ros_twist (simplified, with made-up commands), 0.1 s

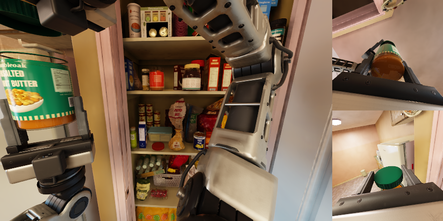R 330 -192 1417, 99 -9 -6, -9 -100 0, 73. L 332 -193 1282, 0 0 100, 67 75 0, 74. Camera 73 -87 1311, 34 -92 -21, -94 -35 0

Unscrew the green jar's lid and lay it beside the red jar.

right_twist: {linear: {x: -0.011, y: -0.037, z: -0.001}, angular: {x: 0.00, y: 0.00, z: -0.09}}
right_gripper: {position: 0.063}
left_twist: {linear: {x: 0.000, y: 0.000, z: 0.000}, angular: {x: 0.00, y: 0.00, z: 0.00}}
left_gripper: {position: 0.064}
